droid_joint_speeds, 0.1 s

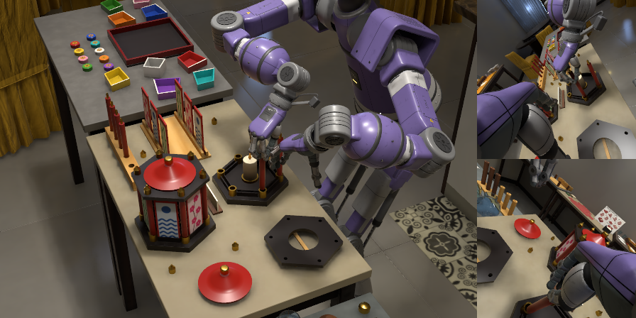R joints 107 2 -95 111 41 -89 89, 407 153 125, 6 -2 -100, 94 35 5, 1, tips 15 38 123, 23 50 124, 6 57 124, -10 43 56. L joints 50 67 2 100 103 -99 -49, 415 364 223, 1 0 -100, -36 93 0, 96, tips 15 12 123, 21 -106 124, 4 -106 125, -13 -107 122. Torso joints 446. Base. Camera 1036 1502 1270, -30 -73 -61, -92 39 -2

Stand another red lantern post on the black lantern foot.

[-0.06, 0.01, -0.04, -0.01, -0.07, 0.02, 0.01, 1.00, 0.000, 0.000, 0.000, -0.004, -0.011, -0.004, 0.001, 0.009, 0.003, 0.000, 0.000, 0.000, -0.01, 0.00, 0.01, 0.01, 0.00, 0.00, 0.00, 0.00, 0.000, 0.000, 0.000, 0.000, 0.000, 0.000, 0.000, 0.000, 0.000, 0.000, 0.000, 0.000, 0.000, 0.000, 0.000, 0.00]
